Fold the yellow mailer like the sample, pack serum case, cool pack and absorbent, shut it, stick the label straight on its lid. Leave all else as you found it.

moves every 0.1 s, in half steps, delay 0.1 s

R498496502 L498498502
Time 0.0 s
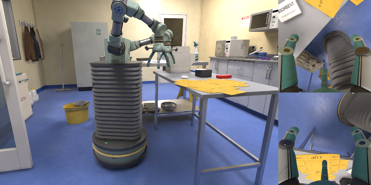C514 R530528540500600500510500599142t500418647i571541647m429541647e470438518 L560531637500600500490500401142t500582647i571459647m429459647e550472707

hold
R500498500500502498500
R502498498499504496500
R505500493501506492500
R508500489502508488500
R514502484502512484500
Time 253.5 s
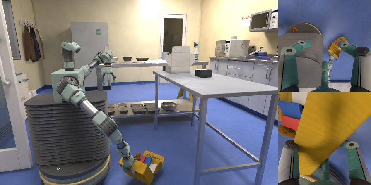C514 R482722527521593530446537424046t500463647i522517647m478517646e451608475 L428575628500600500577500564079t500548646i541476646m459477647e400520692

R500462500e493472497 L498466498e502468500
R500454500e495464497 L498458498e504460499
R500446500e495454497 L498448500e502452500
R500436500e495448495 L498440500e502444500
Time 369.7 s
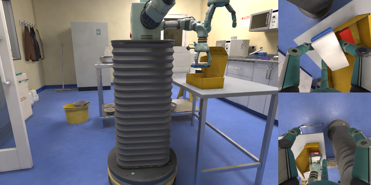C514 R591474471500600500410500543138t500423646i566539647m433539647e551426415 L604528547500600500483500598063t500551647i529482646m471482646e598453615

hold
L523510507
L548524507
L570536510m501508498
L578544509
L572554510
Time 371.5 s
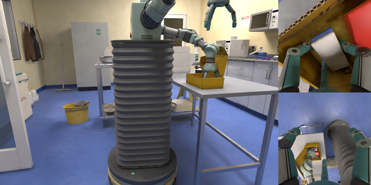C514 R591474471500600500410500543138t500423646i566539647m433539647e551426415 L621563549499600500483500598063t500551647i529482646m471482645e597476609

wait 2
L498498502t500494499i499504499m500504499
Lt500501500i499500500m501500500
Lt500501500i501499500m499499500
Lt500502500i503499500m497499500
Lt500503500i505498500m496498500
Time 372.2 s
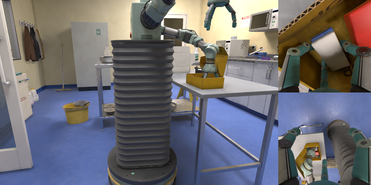C514 R591474471500600500410500543138t500423646i566539647m433539647e551426415 L621564549500600500483500598065t500553647i529481646m471481646e596477609

Lt500507500i512494500m488494500
Lt500508500i515492500m485492501
Lt500503500
Lt500498500m492496501
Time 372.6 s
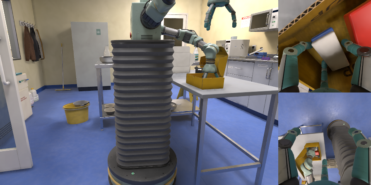C514 R591474471500600500410500543138t500423646i566539647m433539647e551426415 L621563549500600500483500598084t500560647i539477646m461476646e596477609

Lt500495500i504499500
Lt500495500
Lt500496500
hold
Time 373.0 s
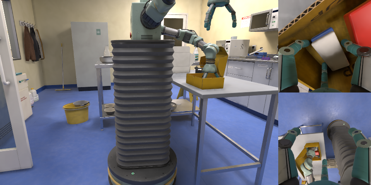C514 R591474471500600500410500543138t500423646i566539647m433539647e551426415 L621564549500600500483500598093t500557647i547473646m454473647e596477609

hold
L496486501
L496466501
L498440498
L498416500
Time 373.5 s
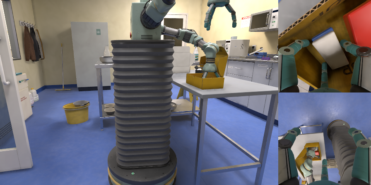C514 R591474471500600500410500543138t500423646i566539647m433539647e551426415 L621561549500600500483500598092t500555647i547473646m454473647e597476609

L494398499
L488384500
L469384498
L445390494
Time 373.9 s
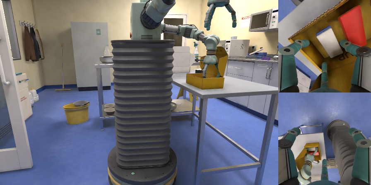C514 R591474471500600500410500543138t500423646i566539647m433539647e551426415 L621547548500600500483500598092t500555647i547473646m454473647e598467611

L420404490
L403414486e499440508
L411434487
L438458493
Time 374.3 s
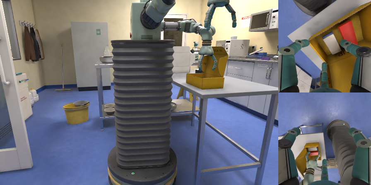C514 R591474471500600500410500543138t500423646i566539647m433539647e551426415 L610532547500600500483500598092t500555647i547473646m454473647e598457614

hold
hold
hold
hold
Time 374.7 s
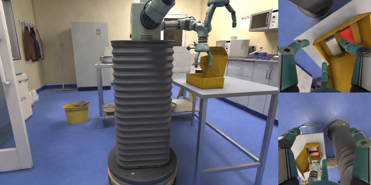C514 R591474471500600500410500543138t500423646i566539647m433539647e551426415 L604528546500600500483500598092t500555647i547473646m454473647e598453614

hold
Rt500509500i493496500m507496500 L497468535495504495500t500496500i495502501m503503500
Rt500512500i490494500m510494500 L500440569488508490500
Rt500511500i491494500m509495500 L501414601484510484500t500496500i495502500m504502500
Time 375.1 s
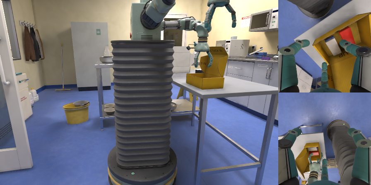C514 R591474471500600500410500543129t500427647i563536647m437536647e551426415 L604527547501600499483501599089t500553647i545474647m455474647e598452614

Rt500507500i491495500m509495500 L500406613481512483500i497502500m503502500
Rt500504500i490494500m509495500 L501404615483512482500t500489499i487508498m513507498
R501500506502500500500t500504500i490495500m509495500 L501404615483512482500t500497500i496502500m504502500
R521514519514502500500t500506500i491495500m509495500 L503406615483512480500t500500501i502499500m499499500
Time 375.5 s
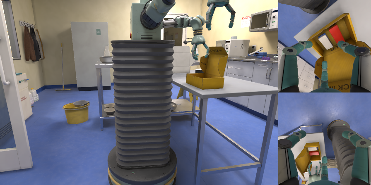C514 R591474471500600500410500543105t500437647i551529647m449530647e551426415 L605513564509599490490511599071t500545646i537479646m462478646e591445636

R546532540529506502500t500508500i496498500m509495500 L505412618481514481500t500504500
R565546557541508502500t500508500i496498500m503498500 L512420624478514477500t500502500e386488646
R577552568549510503500t500508500i496498500m504498500 L519430631476516475500e372504644
R579554569551510501500t500498500m503498499 L530448633472518474500m499500500e362522635
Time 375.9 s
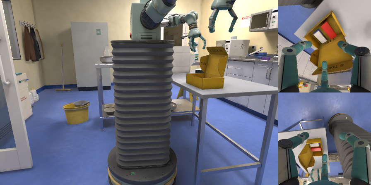C514 R598479477499599514411493545088t500446647i544526647m456525647e554429415 L607500581519596478499522598079t500548647i541476647m459476647e577440658

R579554569551510501500t500507499i485491497m516491497 L536464634469520470500
R579556569551510501500t500503500i499499500m501499500 L542482631469522468500
R581554569551510501500t500505500 L545490629469522466500
R581556569551510501500m493504501e547550517 L547498627469522466500
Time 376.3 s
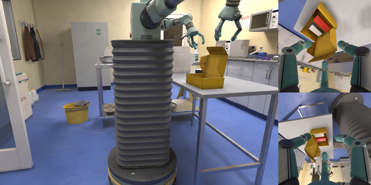C514 R610487488499592539413480545073t500451646i537521646m464521646e559436416 L613494601529587461513537592079t500548647i541476647m459476647e556445678

R581558569553512500500e547554519 L551500626467522466500
R581558567553512500500 L550504618467522466500
R581558569553512500500 L550510608467522466500
R581558567551510501500 L546522580468522464500
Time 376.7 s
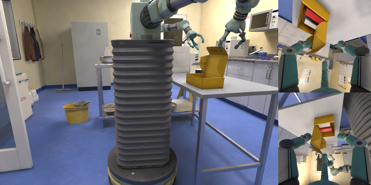C514 R623496500501578562416467543080t500452647i541524647m459524647e566444418 L621494619537573443531549582079t500548647i541476647m459476647e539453687

R581558569551510501500 L546536550468520464500
R581560569551510501500 L541556506468520464500
R579560569551512501500 L540572472469520466500
R579560571551510501500 L537584438469522466500
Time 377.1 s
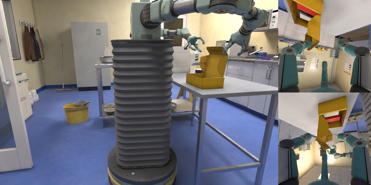C514 R636504511504559580418456537080t500452647i541524647m459524647e575456423 L628500626541555427549554568079t500548647i541476647m459476647e536461688

R576556574547508501500 L534586418473524468500
R558544578532494497500 L529568409484530476500
R537528584513482494500 L525544407499536482500
R514510585495470491500 L519518412515540490500
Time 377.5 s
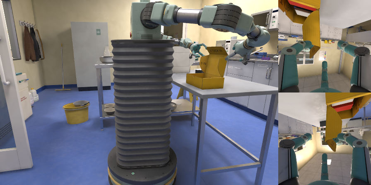C514 R647512523505540591419448527080t500452647i541524647m459524647e583471433 L634512614537539416565554554079t500548647i541476647m459476647e543474684

R499500579484464490500 L515504421521540495500
R494494555485472492500 L508496444520530497500
hold
hold
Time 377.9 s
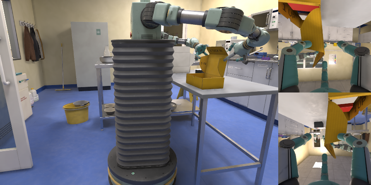C514 R648513534492545589413453516080t500452647i541524647m459524647e592472445 L636514602522545414576547544079t500548647i541476647m459476647e556475677

L497496494
hold
hold
hold
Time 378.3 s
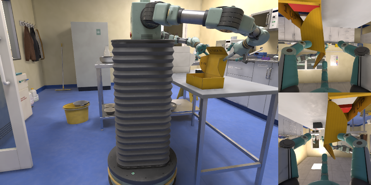C514 R648513534491546588413454515080t500452647i541524647m459524647e593471447 L636514602521547414577546544079t500548647i541476647m459476647e558474676

hold
R498498498
R498500498 L497496496
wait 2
R498498498
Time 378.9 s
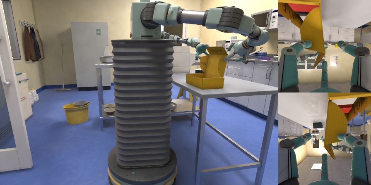C514 R648514534491546588413454515080t500452647i541524647m459524647e593471447 L636514601521547414577546544079t500548647i541476647m459476647e558474676

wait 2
R492496515491488495500 L497496482510510499500
R488496530482478490500 L497496466518520497500
R480494541482470486500 L491496455523528493500
R473496538486468484500 L483498454519530489500
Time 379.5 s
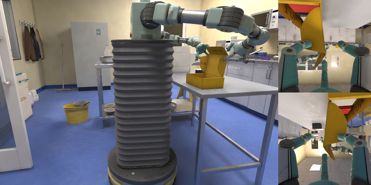C514 R647514536488549586411455513080t500452647i541524647m459524647e595470449 L636514600518549415579544542079t500548647i541476647m459476647e560473675

R462498532493472481500 L474498459512526484500
R455498523501474480500 L464500463505524479500
R449502513507476477500 L459502470501522478500
R448504506511476478500 L456504474498524476500
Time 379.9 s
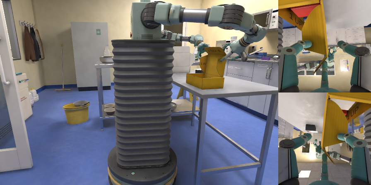C514 R643514541480556581407464501080t500452647i541524647m459524647e597467453 L633514593509555417587536533080t500548647i542476647m458476647e564471672

R450508503511476476500 L454508478498524476500
R452510501511476476500 L455510480500524474500m500499500
R451514499509476476500 L455514482500524474500
R451516497509476476500i500500499 L455514484502524475500
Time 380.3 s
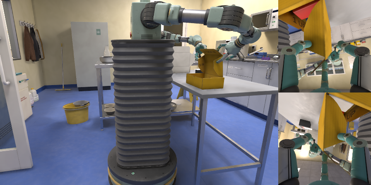C514 R635515542476554581404476487080t500452647i542524647m459524647e596469450 L627515590506554416595524522080t500548647i542476647m458476647e562473673

R453518499507474477500 L455518484502526475500
R453520499504474475500 L457520484505526477500
R455522498502474475500 L457522484506526475500
R457522498502476475500i500500501e497504496 L461522485507522477500i499499500
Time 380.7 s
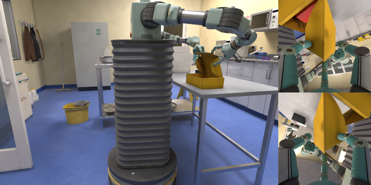C514 R628518542472554579404489474080t500452647i542524646m458524647e594471448 L620518588502554416599511509080t500548647i542476647m458476647e560475674

R467516497 L470516490506516483500m501499500e502498500
R479508497501490490500
hold
hold
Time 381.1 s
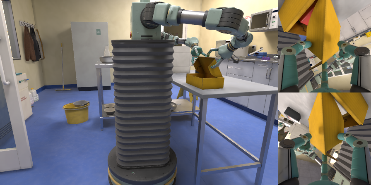C514 R623521542470556577407499464080t500452647i542524647m458524647e593472446 L615521586499557418600501499080t500548647i541475647m458476647e559475675

R498498500 Li500501500
Rm501501500
R496498501500500498500 L495498497500502498500
R488504500499494492500 L489504494503506493500
R480512499498490486500 L480512491506510489500
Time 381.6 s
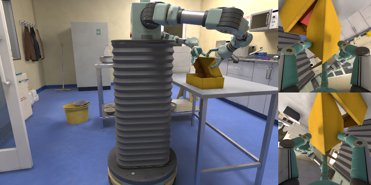C514 R623521542470557576407500464080t500452647i542524647m458524647e593472447 L615521586499557418600500499080t500548647i542476647m458476647e559475675

R475518496495486482500i500500499 L473518494510512484500
R473520492495484481500 L471520498512514484500
R474522486493484479500 L470522504514514482500m501500500
R477522483495486481500 L473522508514514484500
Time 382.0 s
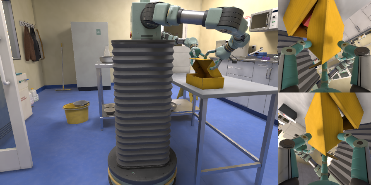C514 R620524541470561573410507457080t500452647i542524646m458524647e593471446 L612524585498561421599493492080t500548647i542476647m458476647e558475675

R484516484496490484500 L479516507
L486508504507506493500m502500500
hold
Rm502500500
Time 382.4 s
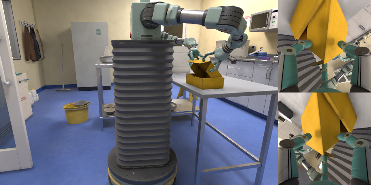C514 R617527539471565570413513452081t500452647i542524646m458524647e592471444 L609527587498565424598488487080t500548647i542476647m458476647e557474676

hold
Lm503500500
L498498502498502500500
L496496513484506500500
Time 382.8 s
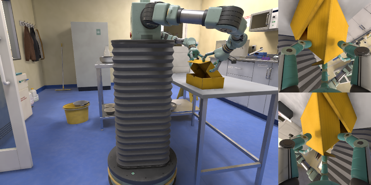C514 R617527539471565570413513452081t500452647i542524646m458524647e592471444 L609527587498565424598487486080t500548647i542476647m458476647e557474676

Rm503500500 L495496523470510500500
L495494533458514500500
L495492537449516499500
L496488539447518500500m499500500
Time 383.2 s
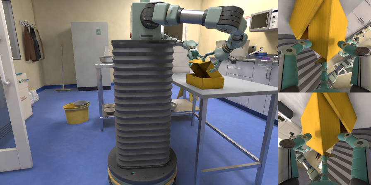C514 R617527539471565570413513452081t500452647i542524646m458524647e592471444 L608527590493554416598486483079t500548647i542476647m460476647e555477677

L497482537447514500500
L496460529460504506500m498500500
Rm503499500 L496436517477492511500
L494414503500480516500
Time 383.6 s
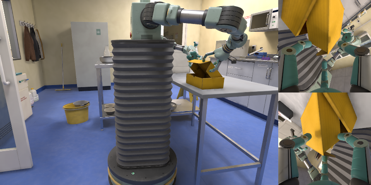C514 R618527539471565570413513452080t500452647i542524646m458524647e592471444 L608523595487531406597483481079t500548647i542476647m459476647e553484676

L495404491517472520500
L495406482528468522500
L497410476530464524500
L498422472532464526500
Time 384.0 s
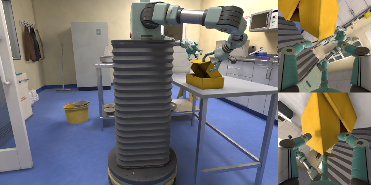C514 R617527539471565570413513452080t500452647i542524646m459524647e592471444 L608510594497537407600494494080t500548647i542476647m459476647e548477681

L499432468532462526500
L499448466532464526500
L500458462532464526500
L500472460532464526500
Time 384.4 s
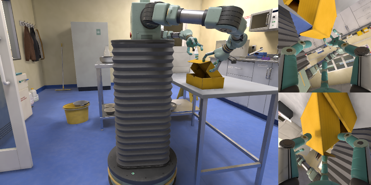C514 R617527539471565570413513452080t500452647i542524646m458524647e592471444 L608501590508553416599506513080t500548647i542476647m459476647e548467683

L500480456534462525500
L502488455534462525500e558436467
L501492453534462525500e565434460
L501494453534462525500e572436451
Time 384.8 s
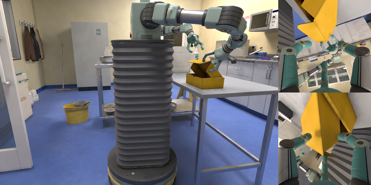C514 R617527539471565570413513452080t500452647i542524646m458524647e592471444 L609498584514568428593515533080t500548647i542476647m459476647e553458681

L501494453534462525500e574434443
L501494453534462523500
L501496453532464524500
L502498455532464524500
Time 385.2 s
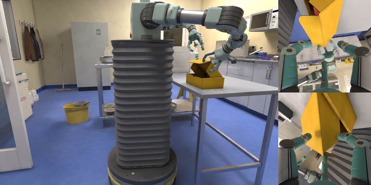C514 R617527539471565570413513452080t500452647i542524646m458524647e592471444 L609498577517582445582519553080t500548647i542476647m459476647e564448673

L502502457534464525500
L502508459534464525500
L500514462534464525500
L501520465534462525500
